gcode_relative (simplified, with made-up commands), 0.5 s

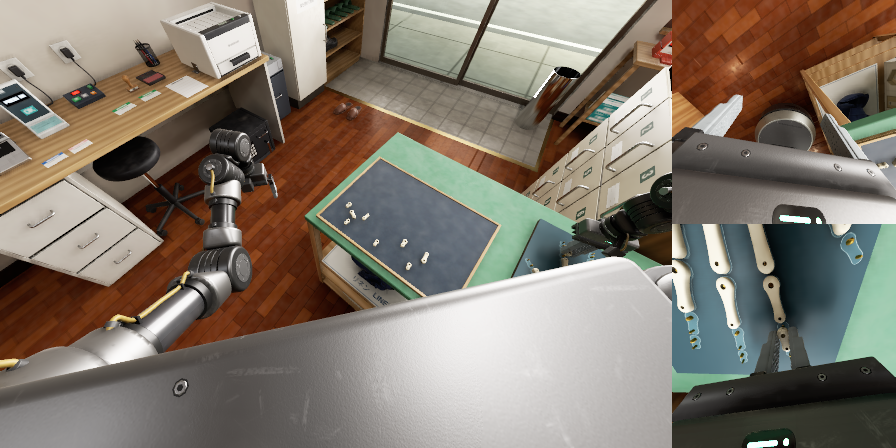R 244 -754 43, 0 0 -100, 61 79 0, 15. L 614 154 70, 0 0 -100, 0 -100 0, 110. Base. Camera 116 -14 661, 50 -10 -86, -20 -98 0

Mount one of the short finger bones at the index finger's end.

T1 G91 G1 X0.1 Y0.8 Z-11.7 A0.0 B0.0 C0.0 S0.3
